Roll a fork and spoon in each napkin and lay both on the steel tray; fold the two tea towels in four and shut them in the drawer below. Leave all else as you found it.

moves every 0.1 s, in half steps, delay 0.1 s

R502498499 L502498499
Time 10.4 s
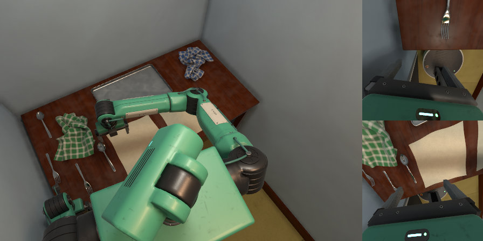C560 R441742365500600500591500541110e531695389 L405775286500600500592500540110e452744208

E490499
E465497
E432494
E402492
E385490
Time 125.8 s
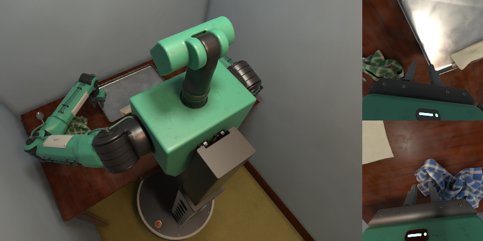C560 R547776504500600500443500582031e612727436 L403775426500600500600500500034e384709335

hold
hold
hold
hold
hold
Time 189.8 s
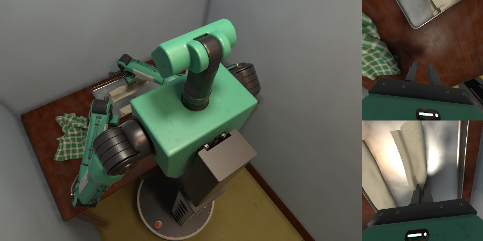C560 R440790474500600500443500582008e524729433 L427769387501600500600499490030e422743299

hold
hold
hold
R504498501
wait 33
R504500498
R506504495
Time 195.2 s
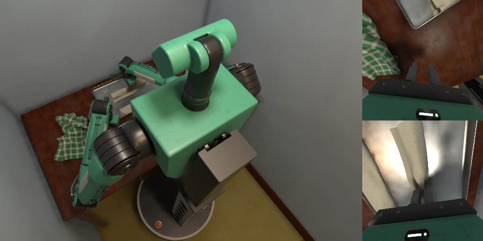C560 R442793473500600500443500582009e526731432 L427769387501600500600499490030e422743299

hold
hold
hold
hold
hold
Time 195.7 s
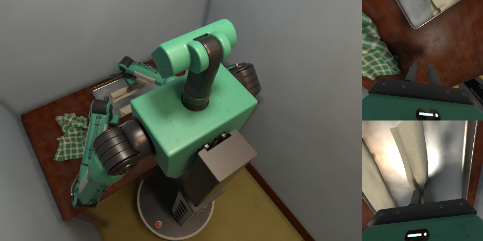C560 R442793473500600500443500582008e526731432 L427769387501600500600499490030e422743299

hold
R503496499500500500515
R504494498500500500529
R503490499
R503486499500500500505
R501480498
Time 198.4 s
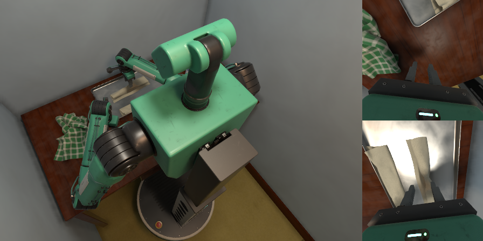C560 R440776469500600500441500581043e527731434 L426769385501600500600499493030e423743297

B494506555
B493508565
B492509571
B491509576
B491509577
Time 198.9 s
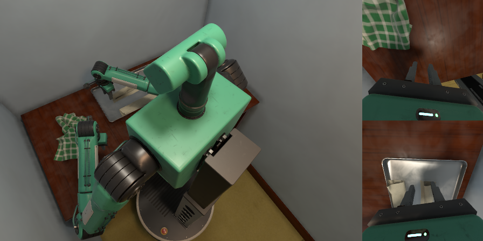C560 R412776441500600500425500566043e506731427 L417769356501600500599499515030e432743272

B492508574
B493507567
B493506559
B495506547
B497504534
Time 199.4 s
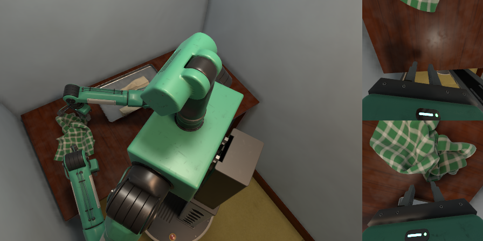C560 R387775402500600500410500545043e480731411 L414769321501600500592499539030e452743242

B498502519
hold
hold
hold
hold
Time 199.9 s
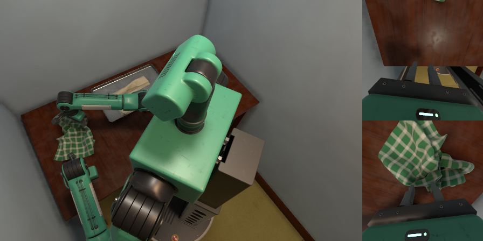C560 R385776397500600500409500542043e477731409 L414769317501600500591499542030e455743239

hold
hold
hold
hold
R512498503500508500500 L491498509e476492505
R524496504500516500497 L478498519500498500500e452484506
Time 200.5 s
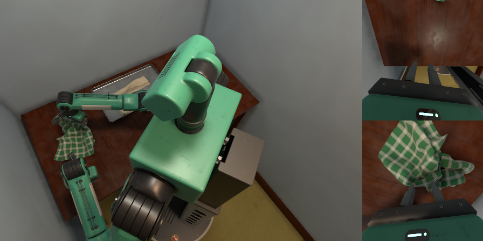C560 R385776397500600500409500542043e477731409 L414769317501600500591499542030e455743238

R538498507500526500500 L461500529500496500500e431476512
R547498507500532500500 L450502536500496500500e424474517
R550498508500536500500 L445502538500494500500e437480531
R549496506500536500500 L448502539501494502500
R547498507500536500500 L450502540501496502500
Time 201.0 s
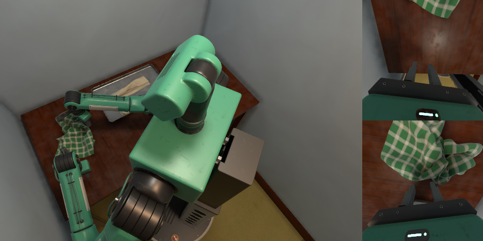C560 R394775398500600500421500561040e486737408 L403770324501600500589499545030e440738242

R547498507500536500496 L451504538499496503503
R545498506500536500500 L450504536500494500500
R544498504499536498500 L452504535500494500500
R542498505500536500500 L452504535501494502500
R541498503500536500497 L456506533
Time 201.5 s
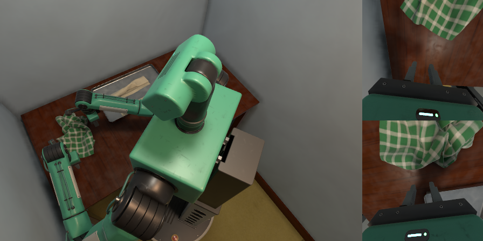C560 R406775400500600500445500584036e496743405 L390771334501600500587499550033e433737254

R539500504500536500500 L458506533501496502500
R537500503500538500500 L457506531
R535500504502536499500 L459508530500496500500
R534500502499536498500 L462510528
R534500502500536500500 L463510530499498503500
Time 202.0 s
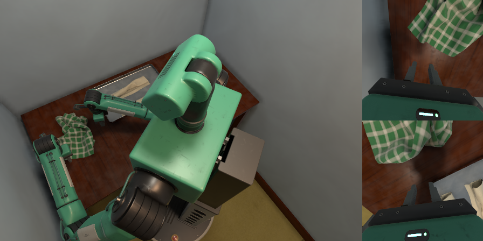C560 R416775401500600500479500598033e506748398 L377774343501600500585499553033e426734266

R534500502500536500500 L462512528499498503500
R532500503500536500500 L464512527501496502500
R530500504500536500500 L464514527
R529502502500536500500 L465516525500498500500
R529502500500536500500 L468516526500498500500
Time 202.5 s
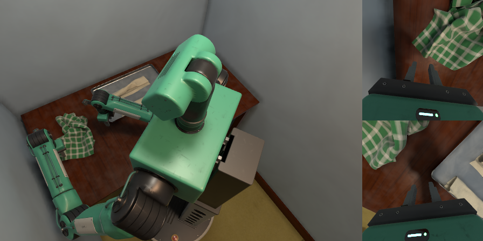C560 R424775402500600500512500599033e513751391 L367778350500600500584500555033e421731276

R527500501500536500500 L471516522
R525500502500534500500 L472516521501498502500
R520502500502528499500 L477512517
R513502499500520500500 L484508514
R507500501500510500500
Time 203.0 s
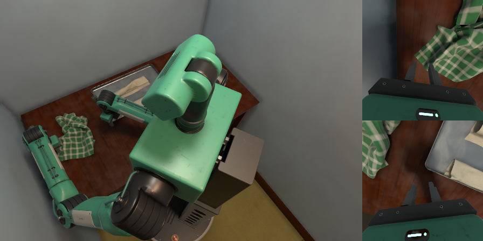C560 R429776402500600500540500592033e516752385 L359782356500600500583500556033e419728284

hold
L502498499
hold
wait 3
R501498497
hold
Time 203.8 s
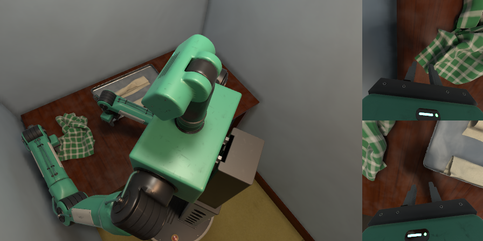C560 R430776402500600500543500590033e516752384 L359782356500600500583500556033e419728284

hold
hold
L500506500500496500500
L500514500500494500497
L500524500500490500500
L500530500500488500500
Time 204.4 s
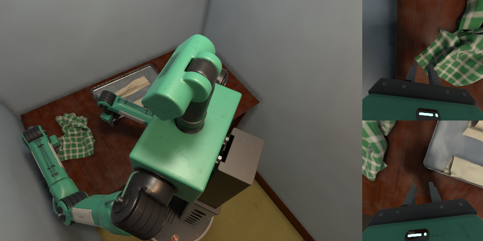C560 R430776402500600500543500591033e516752384 L358786356500600500580500560030e419728285

L500536500500490500500
L500534500
L502528499500498500500
L502518499500498500500
L504508500
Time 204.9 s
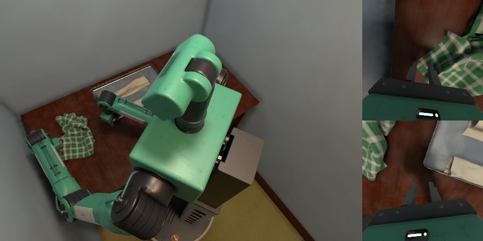C560 R430776402500600500543500591033e516752384 L358793356501600500577500564030e420729287

hold
L503498501
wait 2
L502500499
L502502499
L502506499
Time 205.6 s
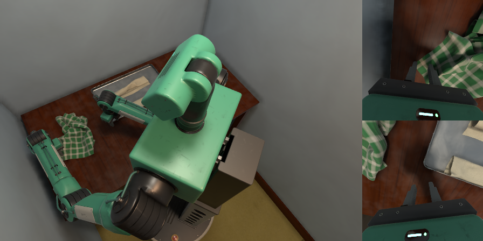C560 R430776402500600500543500591033e516752384 L358794356500600500577500564030e421729288

L502506499
L502504499
L504506498
hold
hold
L502504499
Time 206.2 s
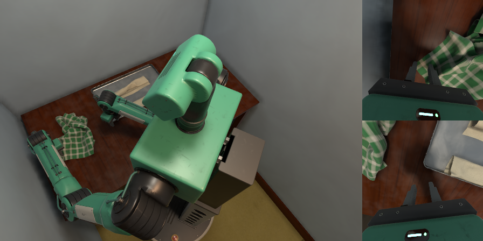C560 R430776402500600500543500591033e516752384 L358795356500600500577500564030e421729288

L502504499500500500496
hold
hold
hold
L504504498500500500496
hold
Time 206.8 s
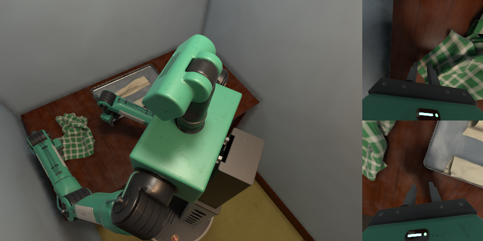C560 R430776402500600500543500591033e516752384 L358795356500600500577500564022e421729288

L504506498500500500495
hold
L503504497500500500496
hold
L503504497499500498496
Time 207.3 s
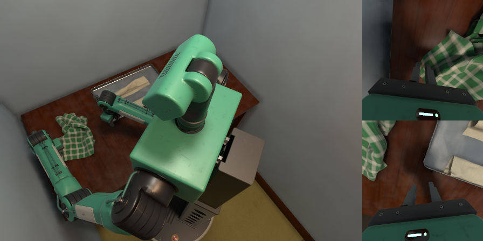C560 R430776402500600500543500591033e516752384 L358795356500600500577500564014e421729288

hold
L504506498500500500497
hold
L504504498500500500497
hold
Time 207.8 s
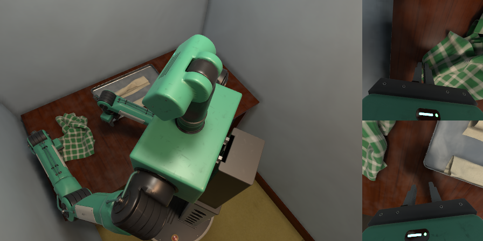C560 R430776402500600500543500591033e516752384 L358795356500600500577500564002e421729288

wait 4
L504506498
hold
L504504498
hold
hold
L503496497
L504486494
L503470492
L503458492
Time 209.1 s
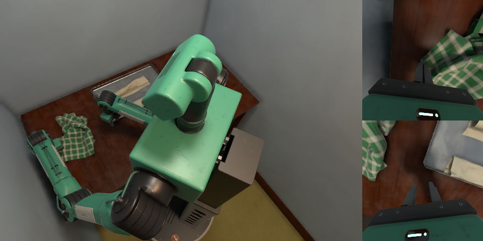C560 R430776402500600500543500591033e516752384 L358795356500600500577500564002e421730287

L504454489499498498500
L504456489
L503458488500498500500
L504458485500496500500
L507458481500496500500
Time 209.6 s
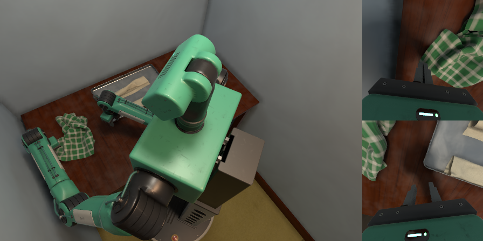C560 R430776402500600500543500591033e516752384 L359784353500600500576500565002e420729283

L509458481500496500500
L511458480500496500500
L511458480500496500500
L511460482503496503500
L512462483510496507500
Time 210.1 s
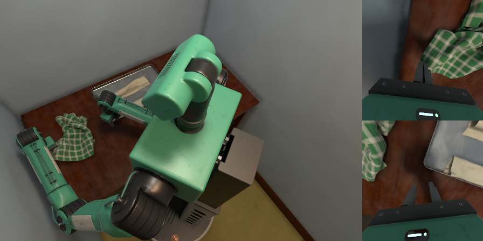C560 R430776402500600500543500591033e516752384 L360773348500600500574500568002e420730277

L514464483512496508500
L514464483512496508500
L513470485510496507500
L508478490507496506500
L505490496503498503500
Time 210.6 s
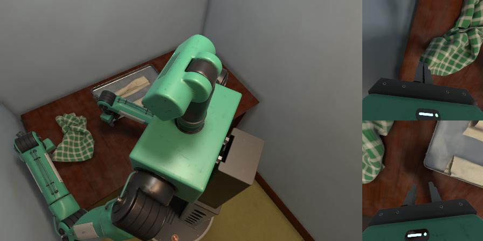C560 R430776402500600500543500591033e516752384 L363764344494599509571498570002e423733268

hold
L502498499
hold
hold
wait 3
L502490504503500501500
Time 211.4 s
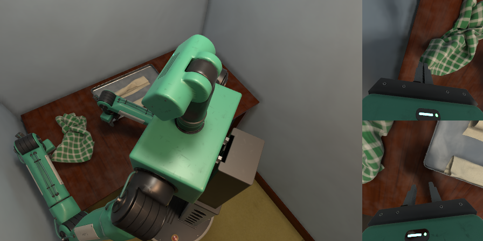C560 R430776402500600500543500591033e516752384 L364763343492599511571498571002e424733267

L500480509506500504500
L499468516510500507500
L498462519510502508500
L497458521512502508500
L495456522512500508500
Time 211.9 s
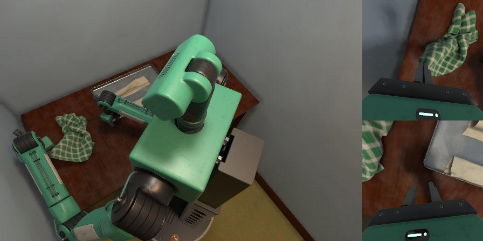C560 R430776402500600500543500591033e516752384 L363757347488598517571496570002e423733267

L495456522512500508500
L496458524512500508500
L497458523512500508500
L497458523510500508500
L497458523510500508500
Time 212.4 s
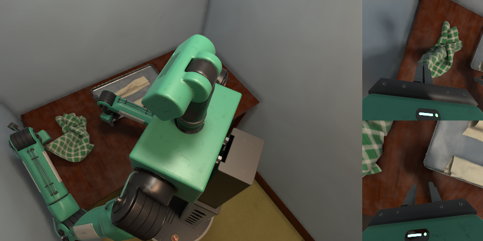C560 R430776402500600500543500591033e516752384 L361745353481594529572494569002e422732269

L496458526512500508500
L498460525512500508500
L498460525510500508500
L498468521510500507500
L499476516507500506500
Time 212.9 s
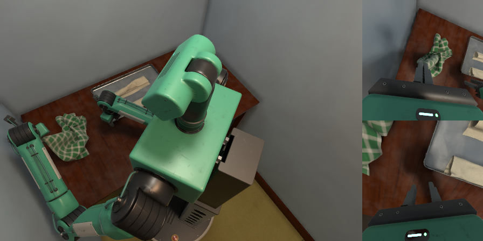C560 R430776402500600500543500591033e516752384 L360735360475589538572492569002e421731272

L502488508
hold
hold
hold
hold
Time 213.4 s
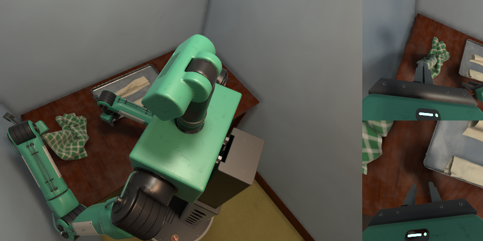C560 R430776402500600500543500591033e516752384 L360734361474588539572492568002e421731273

hold
hold
hold
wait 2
R496504491500500500497
R490508478500498500500
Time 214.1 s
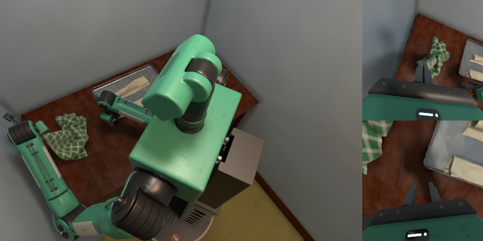C560 R429777401500600500543500591030e516752384 L360734361474588539572492568002e421731273

R481514463500496500500
R475518454500496500500
R471520452500496500500
R467518451500494500500
R465516452500494500500e471494504
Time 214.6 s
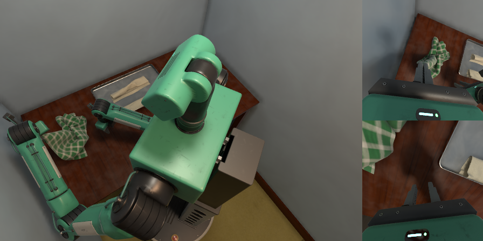C560 R423781391500600500540500592030e513751380 L359734361474588539572492568002e421731273

R464516455500494500497e470494511
R465516457e468492512 L503496501
R461514458499496503500e465488516 L503496501
R460512461499496503500e461486520
R460512461e456484524
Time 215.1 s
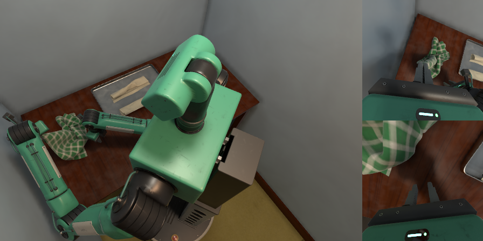C560 R413785380500600500535500594027e505749382 L359734361473588539572492568002e421731273

R458510460500498500500e452482520
R457510463e448480521
R456510461498496501500e445476525
R457510463e446474516
R455508464e445472501
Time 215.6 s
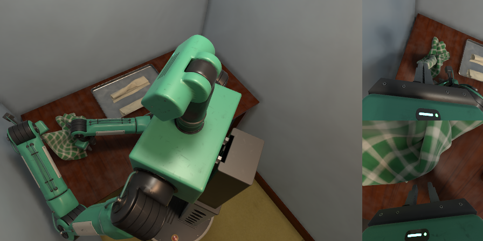C560 R401789369501600501533499594027e493744387 L359734361474588539572492568002e421731273

R455506464498498501500e444468502
R463504471e453472499
R476502482e469480494
R490500492
R498498496
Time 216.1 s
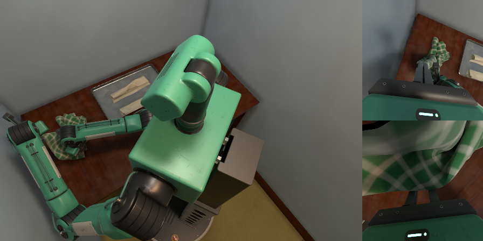C560 R391791362501600500532500595027e482738387 L359734360474588539572492568002e421731273

hold
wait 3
R498498496
R493498494e484488507
R490500492e478484510
R488506492501500502500e480484509
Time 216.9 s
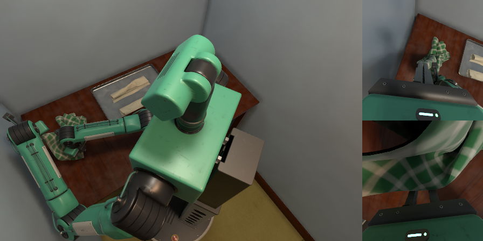C560 R390791361500600500532500595027e479736388 L359734360474588539572492568002e421731273

R491508491
R496510495
R499510498
R500508500
hold
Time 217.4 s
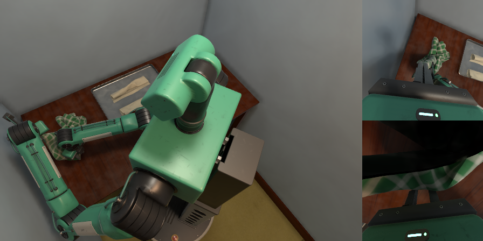C560 R388794359500600500532500595027e477734387 L359734360474588539572492568002e421731273

R503500501
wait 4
R503498503
hold
hold
hold
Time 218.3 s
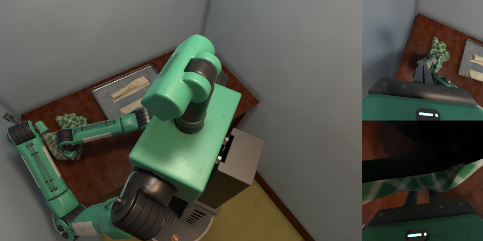C560 R388794359500600500532500595027e478735387 L359734360474588539572492568002e421731273

R503498501
R503500501
R503504501
R503506501
R503504501
R503504501
R503506501
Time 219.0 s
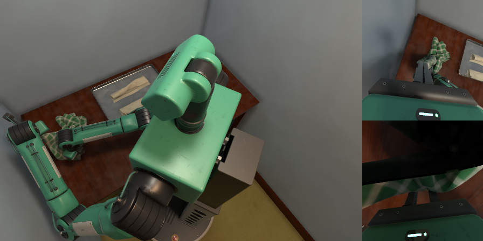C560 R388796359500600500532500595027e478735387 L359734360474588539572492568002e421731273

hold
R503504501
hold
R503504501500498500494
hold
R503504501500500500500
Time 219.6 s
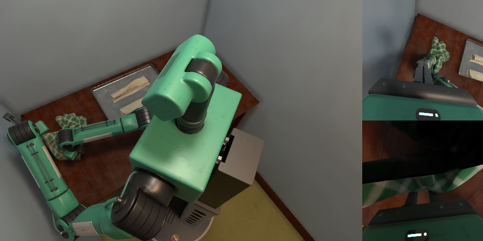C560 R388796359499600500531500595022e477734387 L359734360474588539572492568002e421731273

hold
R503504503500500500497
hold
hold
hold
R505504502500500500495
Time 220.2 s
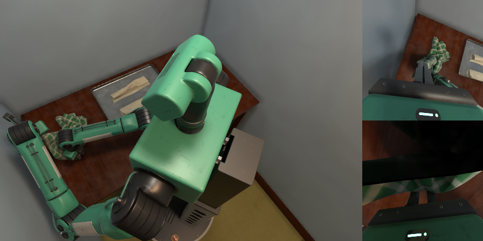C560 R388796359499600500531500595019e478735387 L359734360474588539572492568002e421731273

hold
hold
hold
R503504503502500499496
hold
hold
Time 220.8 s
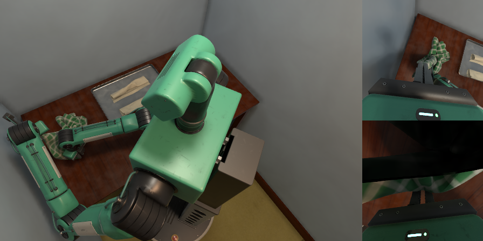C560 R388796359499600500531500595011e478735387 L359734360474588539572492568002e421731273

hold
R503506503499500498497
hold
R503504503
hold
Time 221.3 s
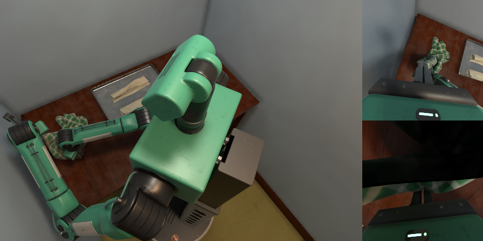C560 R388796359500600500531500595006e477734387 L360734360473588539572492568002e421731273

R503504503500500500497
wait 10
R505506502
hold
R503504503
hold
hold
hold
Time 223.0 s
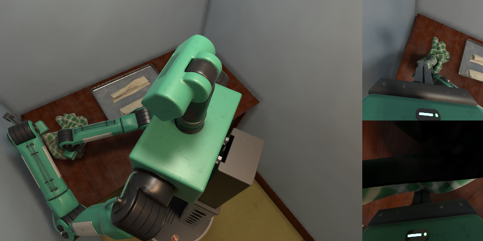C560 R388796359500600499531501595002e477734387 L359734360474588539572492568002e421731273

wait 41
R510498508 L502500499497498503500
R516488517 L501502497493496508500
R521474526502500499500 L503502497487492510500
R523462531 L505502496482490515500
R525458535 L504500494482488517500
R523458536501500502500 L501500493483490516500
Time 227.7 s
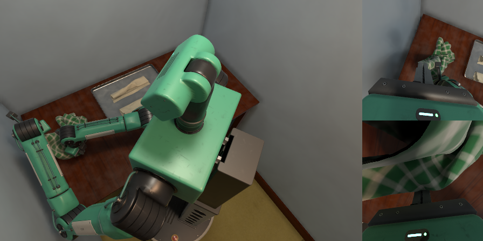C560 R392790365500600500531500595002e482738393 L359735359464589528568505573002e420731273

R518458536502500505500 L502498495489492509500
R516460535503500507500 L505498496495494504500
R512460536504502509500 L505496496501494502500
R512460541507502510500 L506498495503494501500
R510460542505502511500 L507496497504494500500
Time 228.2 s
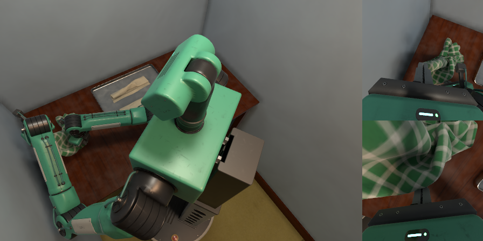C560 R396781373495600502532499595002e487740399 L359735358457588520563514576002e420730274

R510460542505502511500 L507496497
R508460542505502511500 L505494498503496501500
R507458543506502513500 L505494496503494501500
R506458541506502513500 L506494495502494499500
R507458539505502511500 L507494497502496499500
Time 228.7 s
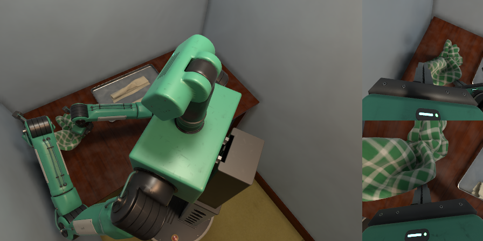C560 R397770384484599507533498594002e492741407 L360734357455587521559512580002e422732273

R505458540505502511500 L507492497504496500500
R503456540505502511500 L505492498504494500500
R502456539505502511500 L506492495503494501500
R502456534505502511500 L507492497503496501500
R502454534506502513500 L506492495505494502500
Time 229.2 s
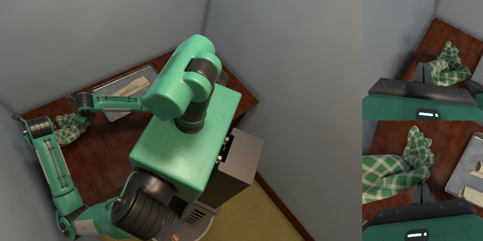C560 R398760394475596512535498594002e495741413 L362733356455587521556509583002e423732273

R501452535507502515500e503492531 L505490496506494504500
R500452533507502515500 L507488497506494504500
R500450533505504515500 L507486497506494504500
R499450531504504514500 L507486497506494504500
R499450531506502513500 L507484497506494504500
